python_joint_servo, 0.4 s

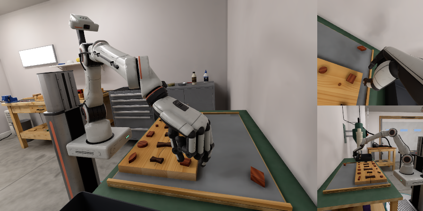R joints 36 24 84 11 46 -49, 668 -343 96, -1 1 -100, 98 -20 -1, 24, tips 21 34 177, 22 98 178, 9 62 106, -14 57 94, -30 55 85. Torso joints 394. Base. Camera 727 -757 369, -31 92 -25, 95 30 -10
arm.servo_j([0.620, 0.423, 1.469, 0.183, 0.809, -0.859])
arm.gripper.move(0.024)
arm.move_thumb(0.021, 0.034, 0.177)
arm.move_index(0.022, 0.098, 0.178)
arm.move_middle(0.009, 0.062, 0.106)
arm.move_ring(-0.014, 0.057, 0.094)
arm.move_little(-0.030, 0.055, 0.085)
torso.move(0.394)
base.move(0.000, 0.000, 0.000)

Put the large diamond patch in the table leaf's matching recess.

arm.servo_j([0.512, 0.607, 1.227, 0.109, 0.786, -0.695])
arm.move_index(0.021, 0.098, 0.178)
arm.move_middle(0.009, 0.062, 0.105)
